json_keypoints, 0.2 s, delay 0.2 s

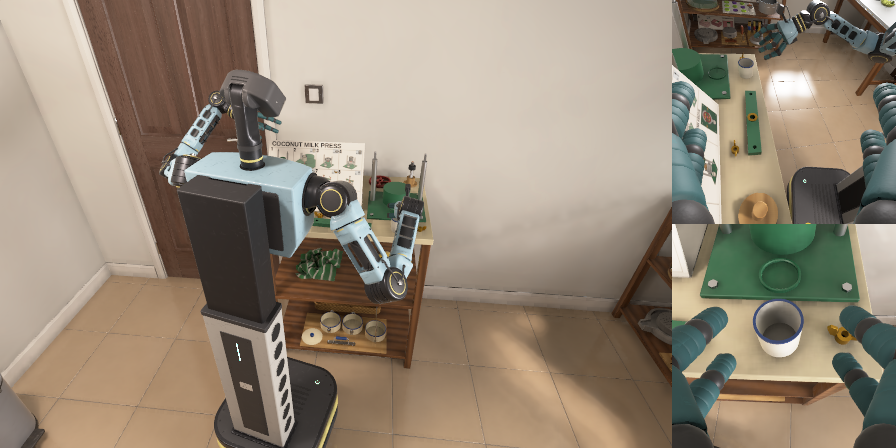R 476 -362 126, 79 22 -57, 27 -96 0, 72, tips 19 -44 131, 19 44 131, -19 44 131, -19 -44 131. L 449 164 397, -7 -94 -34, -99 1 17, 112, tips 19 66 131, 19 -66 131, -19 -66 131, -19 66 131. Base. Camera -779 -533 907, 78 28 -56, 33 -94 0
{"right": {"points": [381.1, -387.7, 194.7, 463.5, -317.2, 125.8, 488.0, -406.0, 125.7], "thumb": [18.6, -44.2, 131.2], "index": [18.6, 44.0, 131.1], "middle": [-18.6, 44.1, 131.1], "ring": [-18.6, -44.0, 131.1]}, "left": {"points": [457.4, 276.6, 438.1, 384.1, 164.9, 408.1, 513.9, 163.4, 385.8], "thumb": [18.6, 66.1, 131.0], "index": [18.6, -66.2, 131.0], "middle": [-18.6, -66.2, 131.0], "ring": [-18.6, 66.2, 131.0]}, "base": [0.0, 0.0, 0.000]}

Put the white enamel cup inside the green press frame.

{"right": {"points": [376.5, -380.6, 170.8, 459.4, -310.7, 101.7, 483.1, -399.9, 101.6], "thumb": [18.6, -44.0, 130.3], "index": [18.6, 44.1, 130.8], "middle": [-18.6, 44.1, 130.8], "ring": [-18.6, -44.1, 130.8]}, "left": {"points": [457.4, 276.4, 438.0, 384.3, 164.6, 408.0, 514.1, 163.2, 385.8]}}
